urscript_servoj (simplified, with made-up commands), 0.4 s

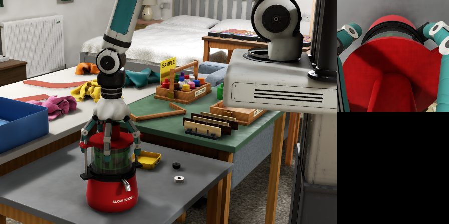R joints -1 42 120 0 17 -132, 486 7 177, 0 0 -100, -69 73 0, 140, tips 0 -78 146, 74 -24 147, 46 63 147, -46 63 147, -74 -24 146. Torso joints 839. Base. Camera 100 1291 712, 16 -94 -31, -98 -18 3
servoj([-0.0157, 0.7326, 2.1028, -0.0067, 0.3034, -2.3033])
rq_move(30)
set_thumb([0.000, -0.078, 0.146])
set_index([0.074, -0.024, 0.147])
set_middle([0.046, 0.063, 0.147])
set_ring([-0.046, 0.063, 0.147])
set_little([-0.074, -0.024, 0.146])
set_torso([0.839])
set_base([0.000, 0.000, 0.0000])

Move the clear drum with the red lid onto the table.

servoj([-0.0156, 0.7335, 2.1029, -0.0072, 0.3005, -2.3029])
rq_move(46)
set_thumb([0.000, -0.069, 0.146])
set_index([0.070, -0.023, 0.146])
set_middle([0.043, 0.060, 0.146])
set_ring([-0.044, 0.060, 0.146])
set_little([-0.069, -0.022, 0.146])
set_base([0.000, 0.000, 0.0001])
